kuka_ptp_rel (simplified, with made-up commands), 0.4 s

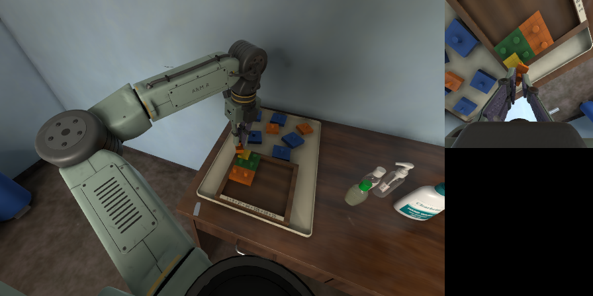R joints -72 101 77 110 -105 -98 89, 659 123 97, 0 0 -100, -78 63 0, 11. Torso joints 567. Base. Camera 231 27 517, 65 23 -73, 34 -94 0

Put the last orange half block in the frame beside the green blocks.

PTP_REL {A1 2.21, A2 1.81, A3 0.81, A4 1.40, A5 -1.50, A6 1.83, A7 -19.96}
GRIP(6.9)
